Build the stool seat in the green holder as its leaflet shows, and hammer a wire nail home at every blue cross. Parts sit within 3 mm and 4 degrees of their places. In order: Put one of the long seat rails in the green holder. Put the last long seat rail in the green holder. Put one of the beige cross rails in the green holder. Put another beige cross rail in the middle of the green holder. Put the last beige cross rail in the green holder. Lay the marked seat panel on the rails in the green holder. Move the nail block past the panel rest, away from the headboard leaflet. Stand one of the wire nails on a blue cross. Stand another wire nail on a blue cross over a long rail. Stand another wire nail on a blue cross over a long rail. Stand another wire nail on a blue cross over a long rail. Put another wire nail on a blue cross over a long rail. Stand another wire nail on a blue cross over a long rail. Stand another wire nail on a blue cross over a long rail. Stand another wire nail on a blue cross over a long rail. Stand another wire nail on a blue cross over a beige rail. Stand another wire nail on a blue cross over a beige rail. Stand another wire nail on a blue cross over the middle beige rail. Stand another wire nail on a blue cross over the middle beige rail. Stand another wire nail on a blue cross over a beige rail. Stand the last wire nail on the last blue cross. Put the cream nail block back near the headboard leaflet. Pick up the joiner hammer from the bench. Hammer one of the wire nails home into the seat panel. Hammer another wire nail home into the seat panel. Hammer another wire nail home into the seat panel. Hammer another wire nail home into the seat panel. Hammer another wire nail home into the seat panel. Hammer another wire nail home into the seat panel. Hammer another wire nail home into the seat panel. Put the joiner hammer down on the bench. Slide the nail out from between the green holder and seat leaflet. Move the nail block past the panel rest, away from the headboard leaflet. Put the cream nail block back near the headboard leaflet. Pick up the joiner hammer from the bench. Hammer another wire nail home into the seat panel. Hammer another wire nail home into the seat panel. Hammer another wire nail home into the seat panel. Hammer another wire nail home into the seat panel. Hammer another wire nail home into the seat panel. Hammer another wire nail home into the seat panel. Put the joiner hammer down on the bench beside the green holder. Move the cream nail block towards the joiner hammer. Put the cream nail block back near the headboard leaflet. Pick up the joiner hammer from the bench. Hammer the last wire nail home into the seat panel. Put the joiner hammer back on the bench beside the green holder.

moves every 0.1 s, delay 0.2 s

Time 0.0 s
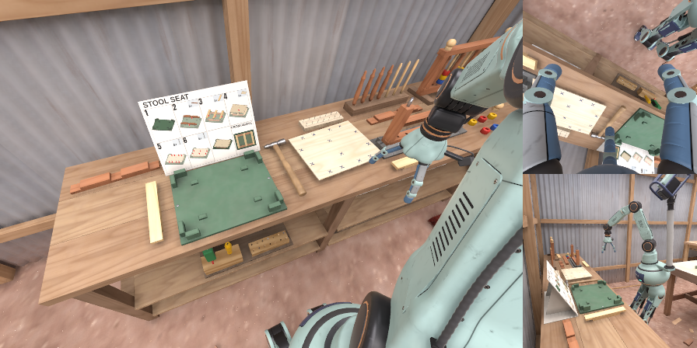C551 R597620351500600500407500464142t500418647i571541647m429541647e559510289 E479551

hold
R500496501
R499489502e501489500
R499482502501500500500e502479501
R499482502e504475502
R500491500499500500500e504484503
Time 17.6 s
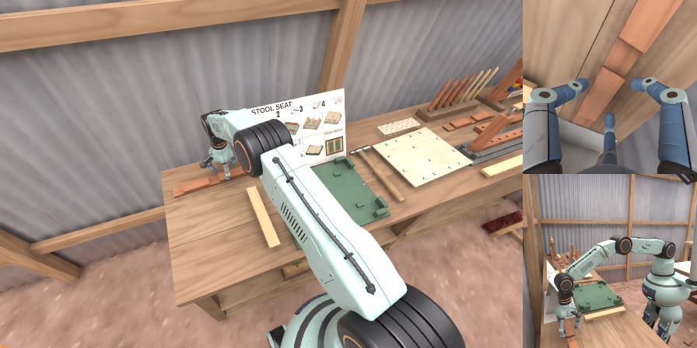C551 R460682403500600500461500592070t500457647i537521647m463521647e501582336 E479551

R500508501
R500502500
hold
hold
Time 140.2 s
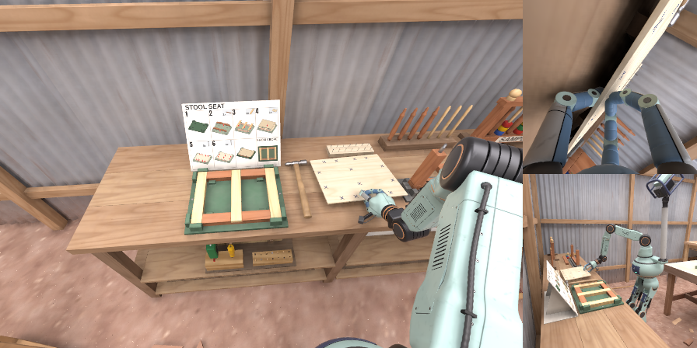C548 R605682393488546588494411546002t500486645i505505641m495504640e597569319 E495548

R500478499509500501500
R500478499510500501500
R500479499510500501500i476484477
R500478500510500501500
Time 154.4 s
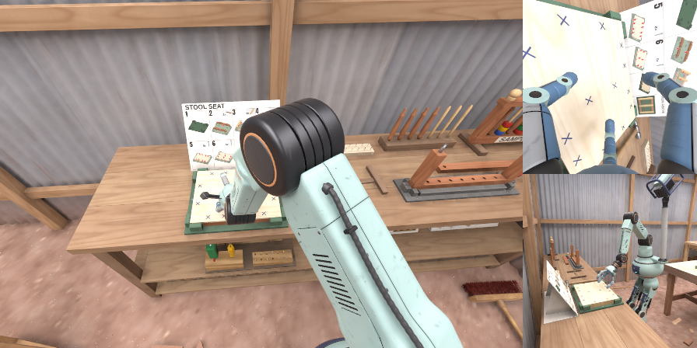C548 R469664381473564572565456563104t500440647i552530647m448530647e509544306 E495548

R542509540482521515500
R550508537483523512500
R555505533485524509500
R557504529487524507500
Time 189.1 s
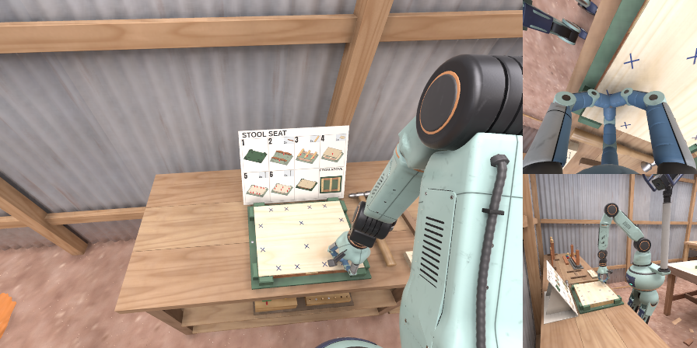C548 R565679323500600500490500600000t500495631i506503632m494503632e561531307 E495548

R500511499i477488476m523487476
R500511499500500500500
hold
Rt500515487i478487478m522487478
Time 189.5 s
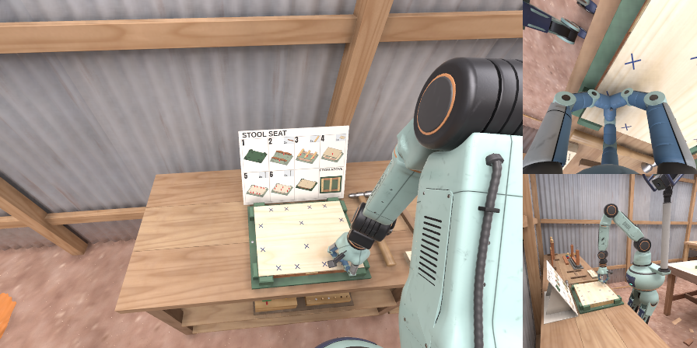C548 R565681323500600500490500600000t500495630i506503630m494504630e562532309 E495548

hold
R499509500
hold
Rt500515488
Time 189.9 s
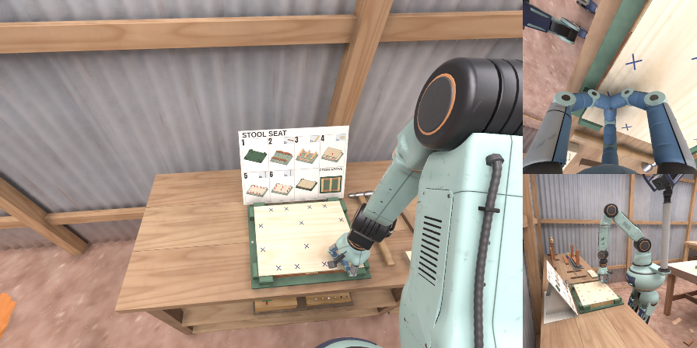C548 R565681322500600501490499600000t500495630i506503630m494504630e562532309 E495548

hold
hold
hold
hold
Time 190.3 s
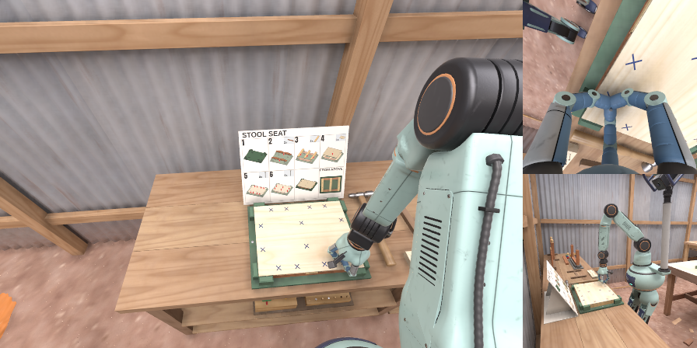C548 R565681322500600501490499600000t500495629i506503630m494504630e562532309 E495548

R499510500
R500510500
hold
Ri478487479
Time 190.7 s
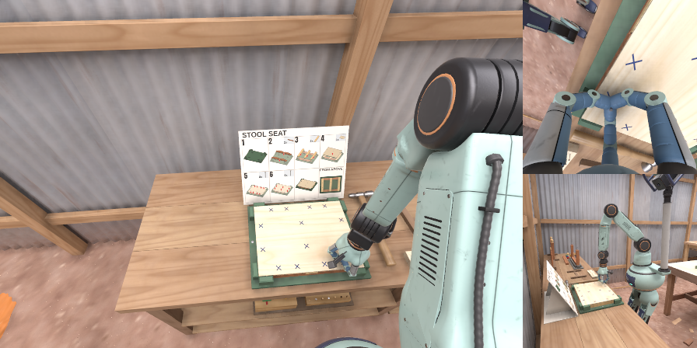C548 R565681322500600501490499600000t500496629i506503630m494504630e562532309 E495548

hold
hold
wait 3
R500511500
hold
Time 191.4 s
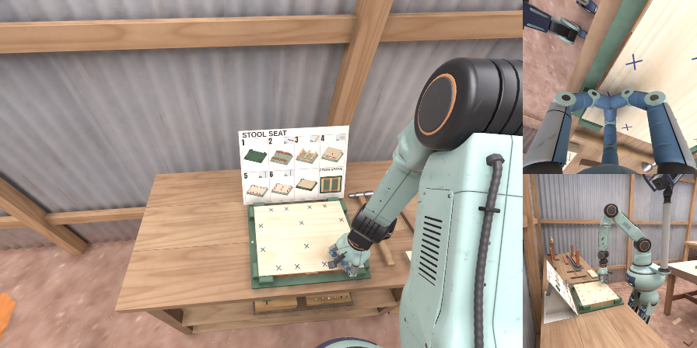C548 R566681322500600501490499600000t500496629i506503630m494504630e562532309 E495548

hold
hold
hold
hold
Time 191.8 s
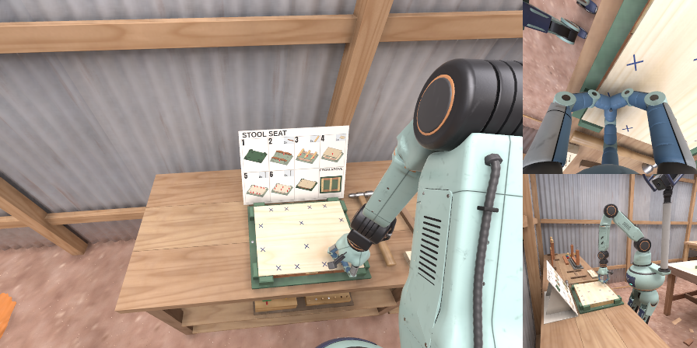C548 R566681322500600501490499600000t500496629i506503629m494504629e562532309 E495548

hold
hold
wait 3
R500510501
hold
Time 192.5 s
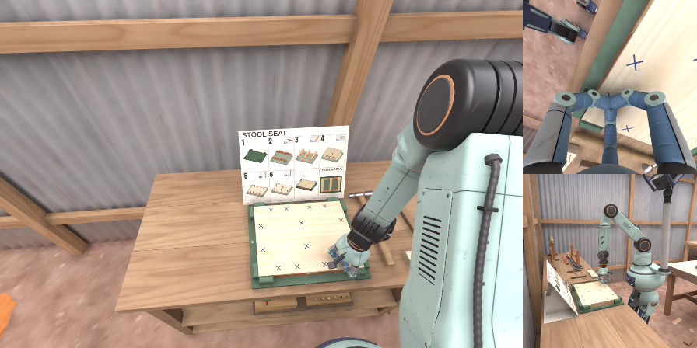C548 R566681322500600501490499600000t500496629i506503629m494504629e562532309 E495548

R501511501
hold
hold
R500511501
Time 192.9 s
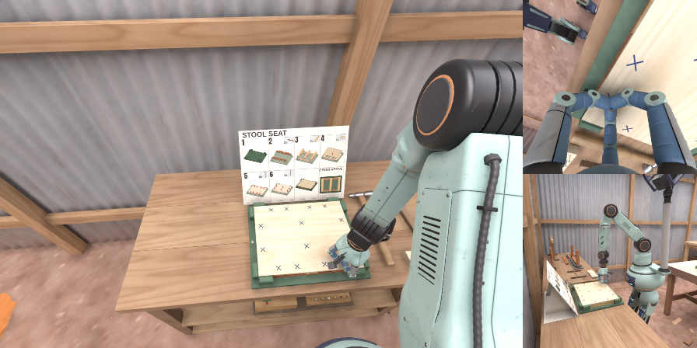C548 R566681322500600501490499600000t500496629i506504629m494504629e562533310 E495548

hold
hold
hold
R501511501
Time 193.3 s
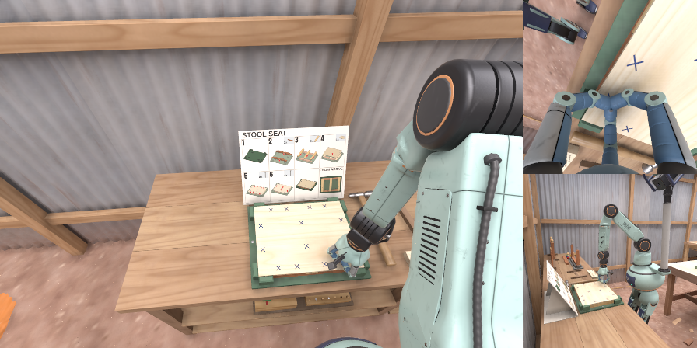C548 R565681322500600501490499600000t500496629i506504629m494504629e562533310 E495548

hold
R500512501
hold
Rm521486480
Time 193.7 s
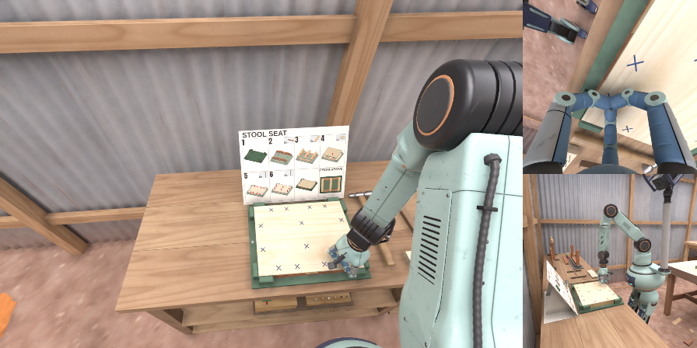C548 R566681322500600501490499600000t500496629i506504629m494504629e562533310 E495548

hold
hold
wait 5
R501512501
hold
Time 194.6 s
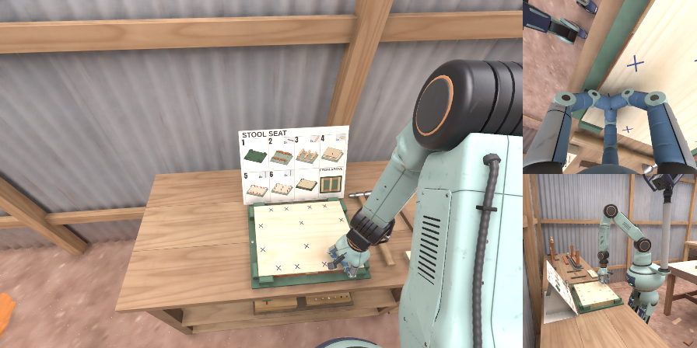C548 R565682322500600501490499600000t500496629i506504629m494505629e562533310 E495548

hold
hold
R500513502
hold
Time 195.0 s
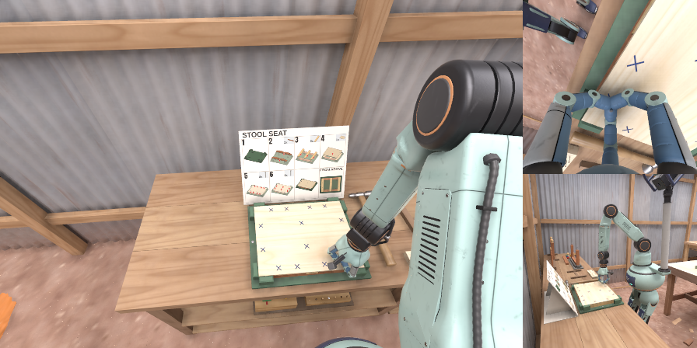C548 R566682322500600501490499600000t500496629i506504629m494505629e562533310 E495548

hold
hold
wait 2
R501509501
R501507501
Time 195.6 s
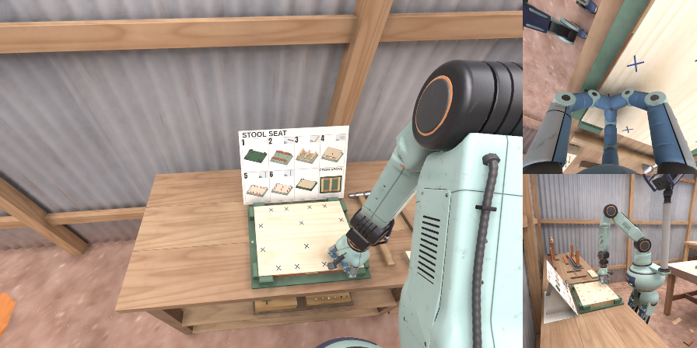C548 R565682322500600501490499600000t500496628i506504629m494505629e562533310 E495548

R500504501
R500502500
R500502500
Rt500511491i483490485m517489485
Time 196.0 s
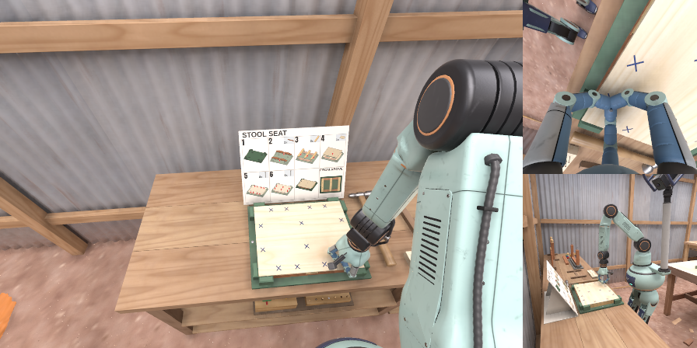C548 R565681322500600501490499600000t500496629i505504629m494504630e562533309 E495548

Rt500504497i493496495m507496495
Rt500499500i501500500m499500500
Rt500497500i502502500m498502500
Rt500494500i504503500m496503500
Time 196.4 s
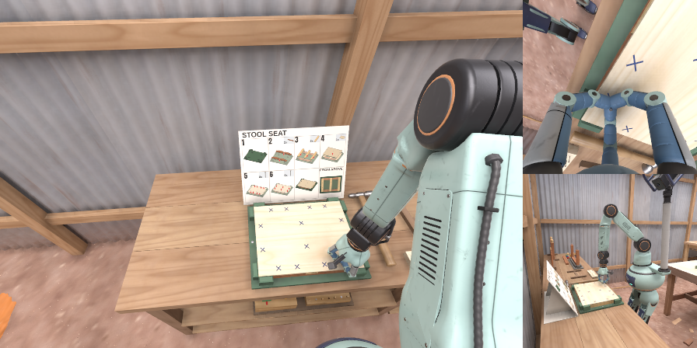C548 R565681322500600501490499600000t500496630i505503630m494504630e562532309 E495548

R500502500t500491502i508505502m493504502
Rt500491503i510505503m492504502
Rt500493504i511506505m496501502
Ri512506506
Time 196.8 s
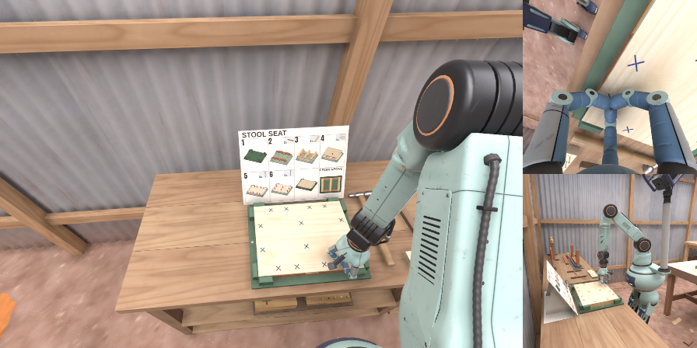C548 R565682322500600500490500600003t500492628i507504628m491507630e562533309 E495548

Ri513507507
Rt500499501i514507508
Ri515508508
Ri516508508
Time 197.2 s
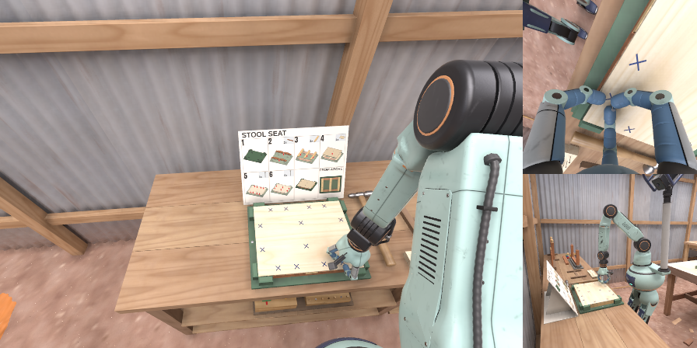C548 R566682322500600500490500600012t500485632i509505628m486508632e562533310 E495548

Ri503502502
Ri498499500
R500495500i496498500
R500485500i495498500
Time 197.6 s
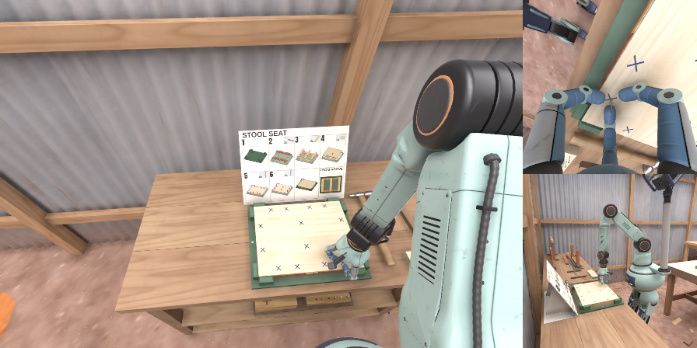C548 R565682322500600500490500600020t500484633i520511634m487508632e562533309 E495548

R500472500i496498499
R501461499
R512460499
R530467500
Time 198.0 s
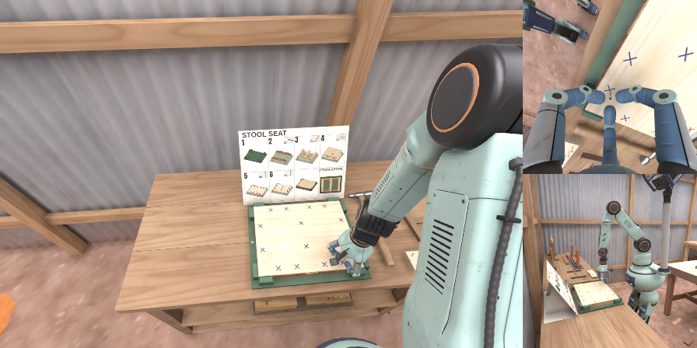C548 R565673322500600500490500600017t500484633i515509634m487508632e561527304 E495548

R546480501
R557492502
R562499502
R562501502
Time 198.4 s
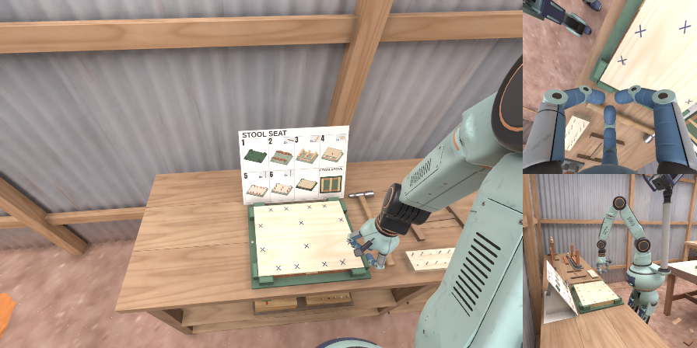C548 R580660322499600500490499600016t500484633i514508633m487508632e565518290 E495548

R562501502
R563501501
R563502501
R563502502
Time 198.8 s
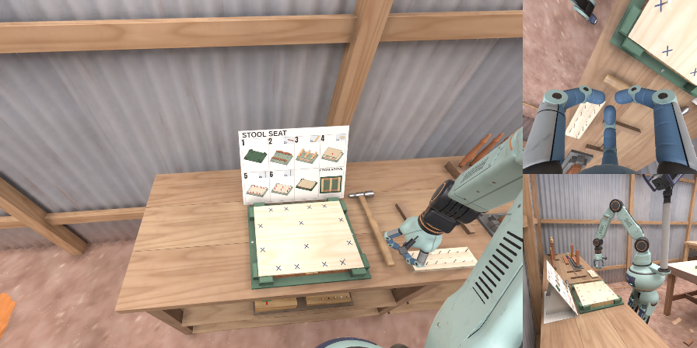C548 R607660323499600500490500600016t500484633i514508633m487508632e579521290 E495548

R563501502
R562501502
R561501502
R562501502
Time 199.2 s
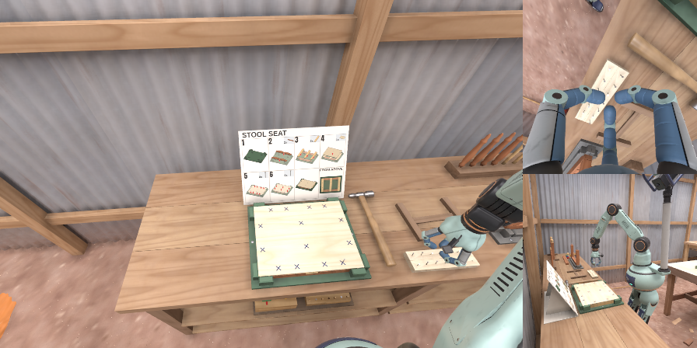C548 R634660324499600500490500600016t500484633i514508633m487508632e593528290 E495548

R560505502
R555514502
R540525501
R518535501
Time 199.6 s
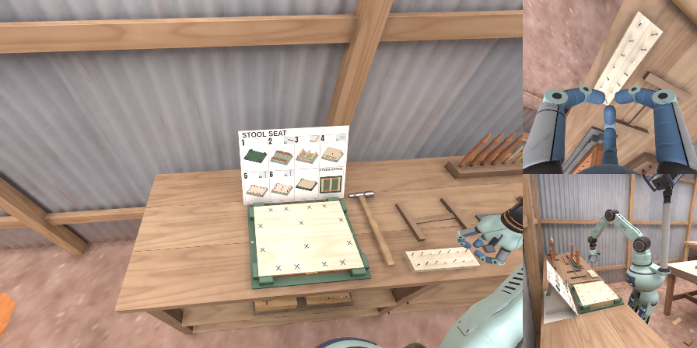C548 R661662326499600500490500600016t500484633i514508633m487508632e607538290 E495548

R504536501
R499529501
R499518500
hold
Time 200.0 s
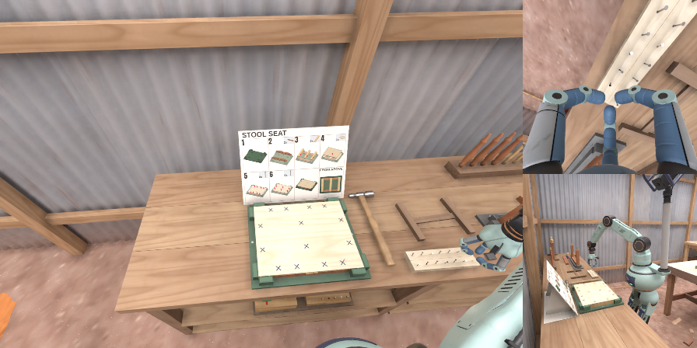C548 R669674326499600500490500600016t500484633i514508633m487508632e616551292 E495548

hold
hold
hold
hold
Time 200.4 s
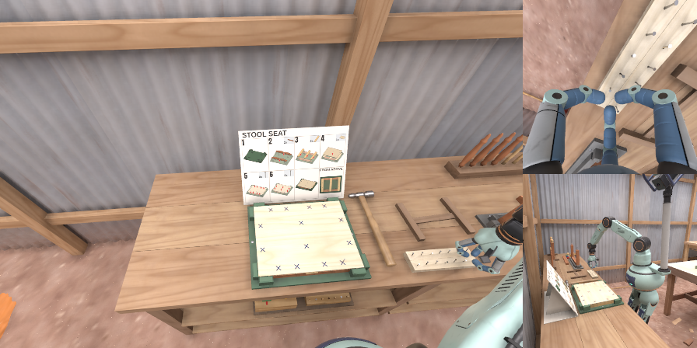C548 R668678326500600500490500600016t500484633i514508633m487508632e617553293 E495548

R500507500
R500513500
R500514501
R499512500
R499511500
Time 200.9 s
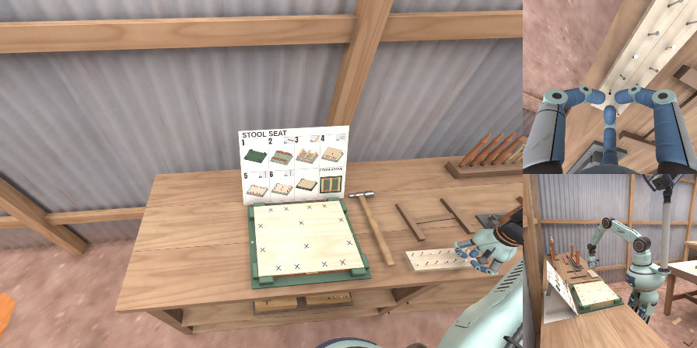C548 R668681326500600500490500600016t500484633i514508633m487508632e618555294 E495548

R500510500
R500506500
R500502500
hold
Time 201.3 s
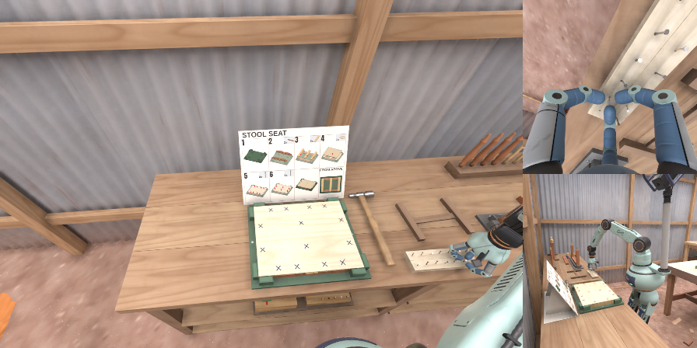C548 R668686326500600500490500600016t500484633i514508633m487508632e619559295 E495548

Rt500505500i495497500m504498501
hold
Rt500505500i495497499m504498500
Rt500505499i495497499m505497499
Rt500505500i495497500m505497500
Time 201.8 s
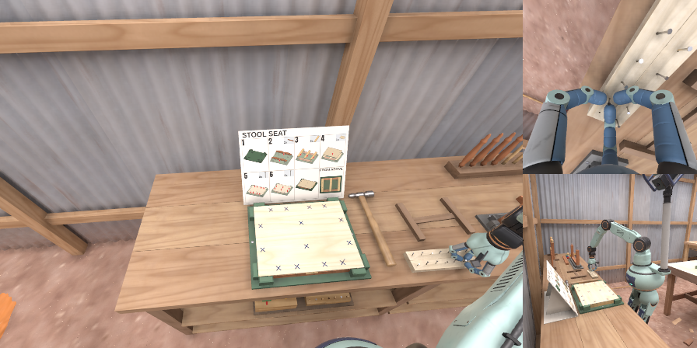C548 R668687326500600500490500600010t500487633i511507633m489507633e620559295 E495548

Rt500505500
Rt500502500i498499500m502499500
Rt500506494i490494491m510494491
Rt500513488i482489480m518489480
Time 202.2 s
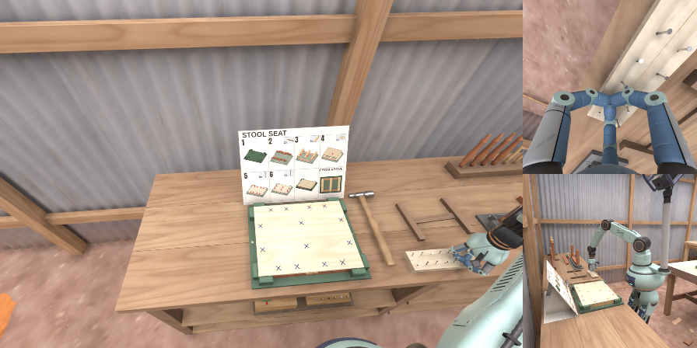C548 R668687326500600500490500600000t500493633i507504634m493504634e620559295 E495548

Rt500517484i476487472m524486472
Ri477488475m522487475
hold
hold
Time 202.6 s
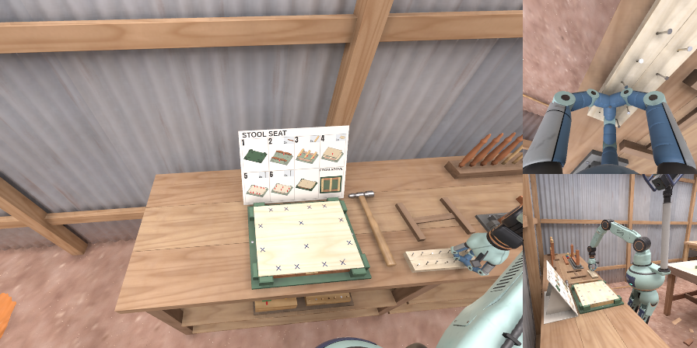C548 R668687326500600500490500600000t500494631i506503632m494503632e620559295 E495548

hold
R500493500
R500485500
R500477499
R500470499
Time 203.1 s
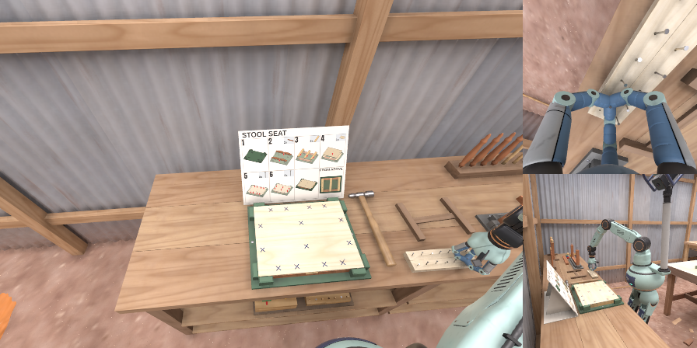C548 R668685326500600500490500600000t500494631i506503632m494503632e619558295 E495548

R499459500
R493453500
R473464499
R452482499
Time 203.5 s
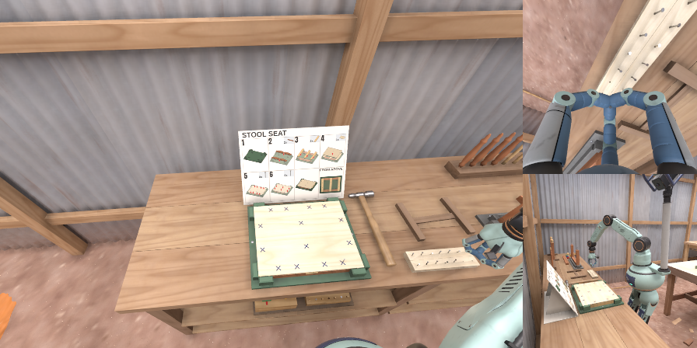C548 R668669326500600500490500600000t500494631i506503632m494503632e615549292 E495548

R442493499
R439498498i478487476m522487476
R438500498
R439500498
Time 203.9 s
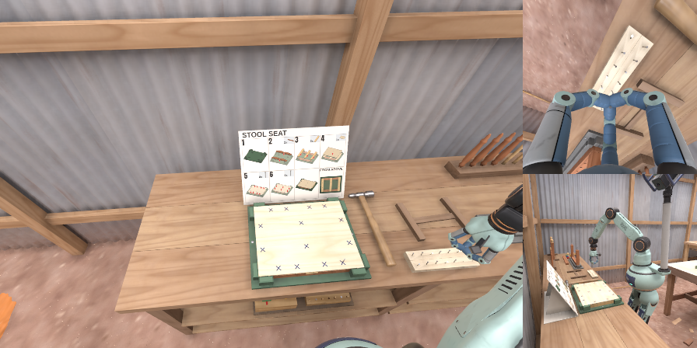C548 R647662325501600500490500600000t500494631i506503632m494503632e603535290 E495548

R439500498
R438500498
R438500498
R439500498
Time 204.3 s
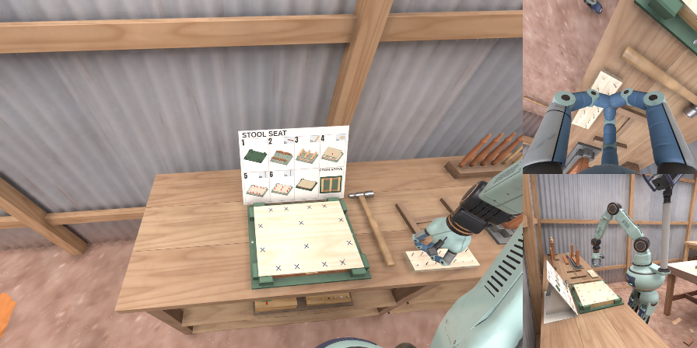C548 R620662324501600500490500600000t500494631i506503632m494503632e589526291 E495548

R439500498
R439500499t500517484i478487477m522488476
R439500499
R439500498
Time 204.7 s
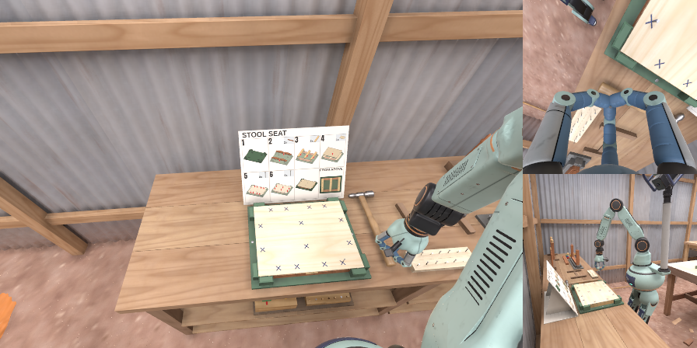C548 R593662323501600500490500600000t500494631i506503632m494503632e575521291 E495548

R439500498
R440501499
R446507499
R456515500
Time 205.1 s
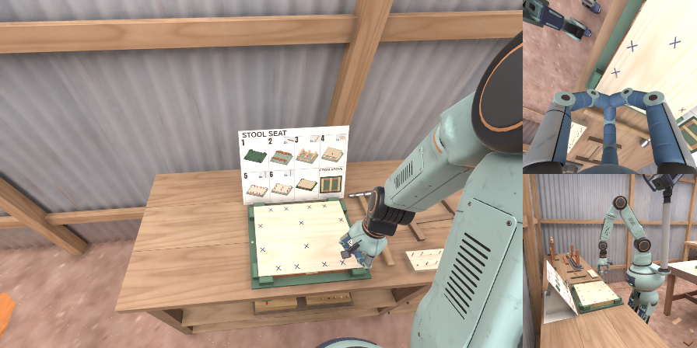C548 R566662321501600500490500600000t500494631i506503632m494503632e561518291 E495548

R474523501
R491528501
R499527501
R500521501
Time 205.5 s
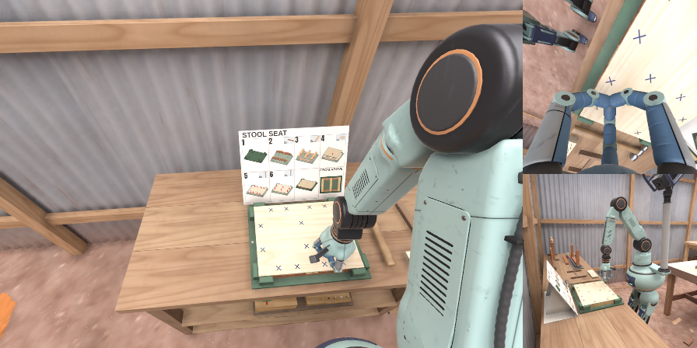C548 R551669321500600500490500600000t500494631i506503632m494503632e551521297 E495548

R500511501
R500503500
hold
hold
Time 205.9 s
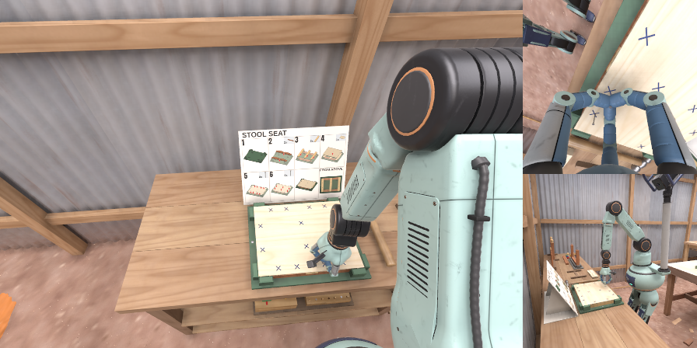C548 R551677321500600500490500600000t500494631i506503632m494503632e551528306 E495548

hold
R499504500
R499509500
R499509500t500517483m522488477
R499507500
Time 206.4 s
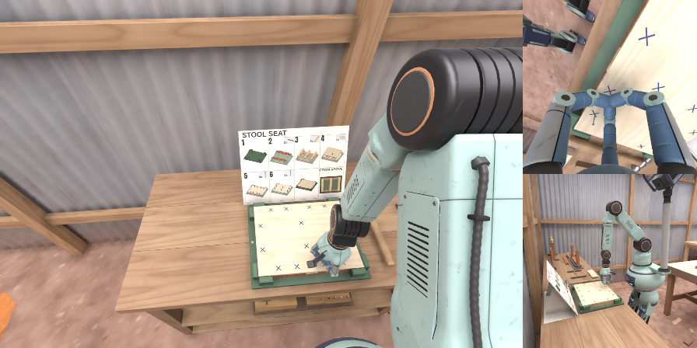C548 R550677321500600500490500600000t500494631i506503632m494503632e551529306 E495548

R500506500
R500508500
R499510500t500516486i477487476m523487476
R499511500
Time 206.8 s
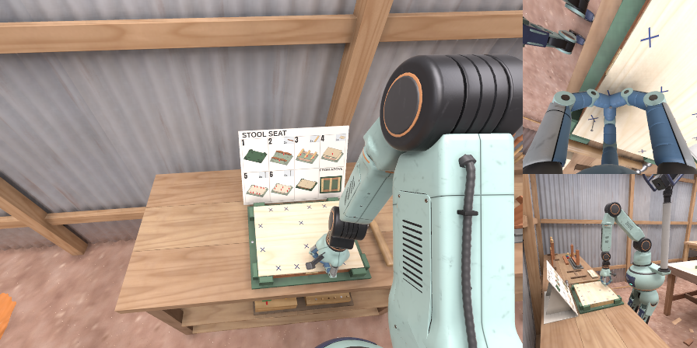C548 R550680321500600500490500600000t500494631i506503631m494504632e551531309 E495548

hold
Ri478488479m521487479
hold
hold
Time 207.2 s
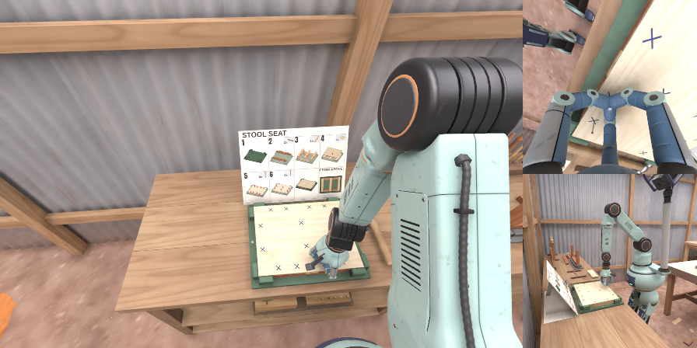C548 R550681321500600501490500600000t500494630i506503630m495503630e550532310 E495548

hold
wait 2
R499509501499500500500
R499510501
hold
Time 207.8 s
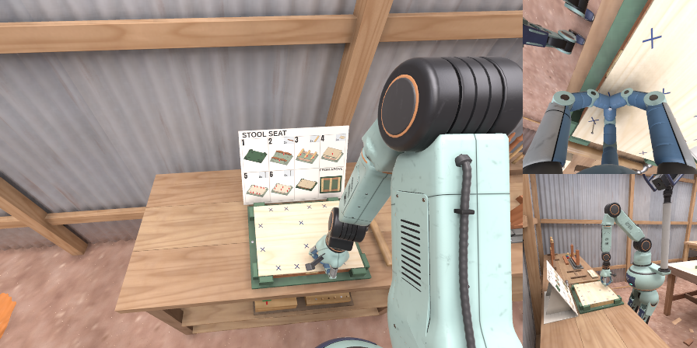C548 R550681321500600501490499600000t500494630i506503630m495503630e550532309 E495548

Rt500516488
hold
hold
hold
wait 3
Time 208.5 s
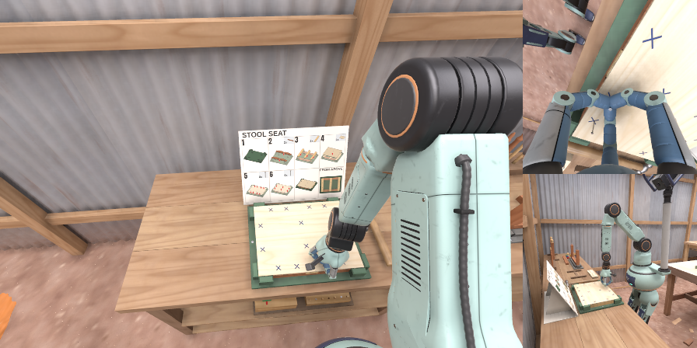C548 R550681321500600500490500600000t500494630i506503630m495503630e550532310 E495548

R499511501
hold
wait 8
R499512502
hold
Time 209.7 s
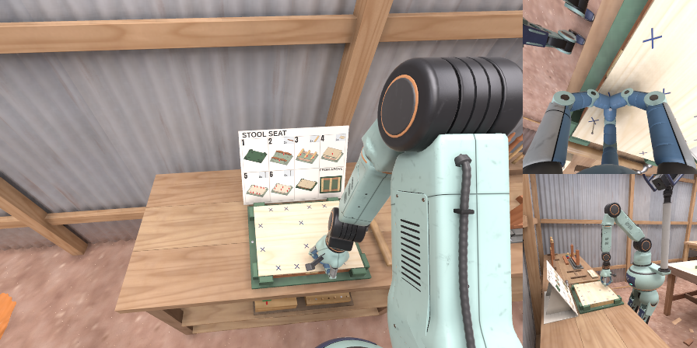C548 R550681321500600501490499600000t500494629i506503630m495503630e550532310 E495548

hold
hold
R499511501
hold
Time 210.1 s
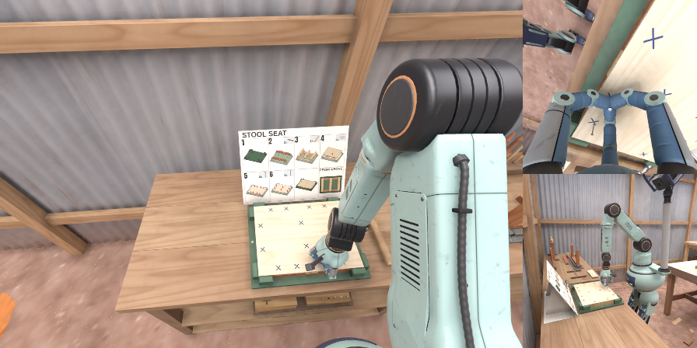C548 R550681321500600500490500600000t500494629i506503629m495503629e550532310 E495548

hold
hold
hold
hold
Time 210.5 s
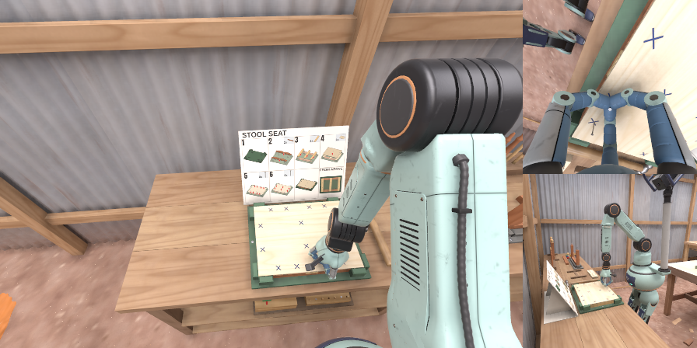C548 R550681321500600500491500600000t500494629i506503629m495503629e550532310 E495548

hold
hold
R499511501
R499512501
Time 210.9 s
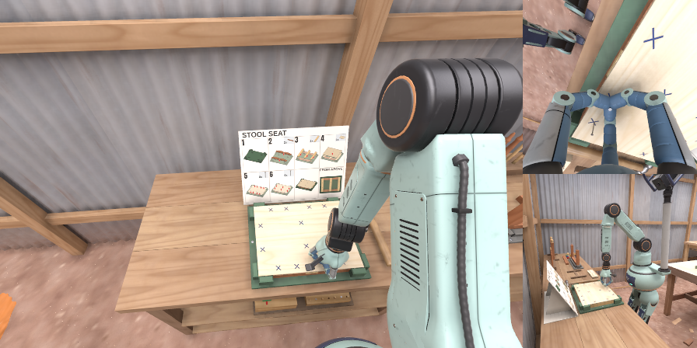C548 R550681321500600501491499600000t500494629i506503629m495503629e550532310 E495548

hold
R499512501
R499513501
hold
Rm521487480
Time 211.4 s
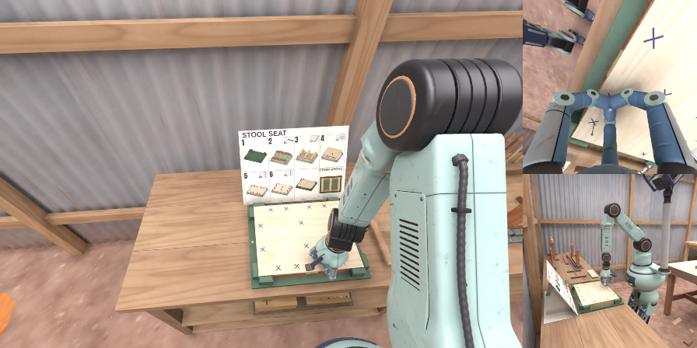C548 R550681321500600501491499600000t500494629i506503629m495503629e550532310 E495548

hold
hold
hold
hold
hold
R499513501
hold
R499513501499500500500
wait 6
R499513501
hold
hold
R499514501
